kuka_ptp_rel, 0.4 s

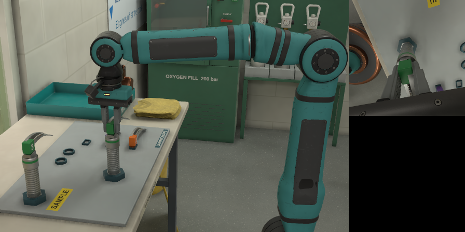R joints -14 -7 101 0 86 102, 570 123 168, -1 0 -100, 100 3 -1, 20. Camera 95 1266 701, 23 -90 -38, -97 -25 1

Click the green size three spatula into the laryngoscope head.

PTP_REL {A1 -0.03, A2 -0.08, A3 -0.10, A4 -0.01, A5 0.12, A6 0.03}
GRIP(0.0)
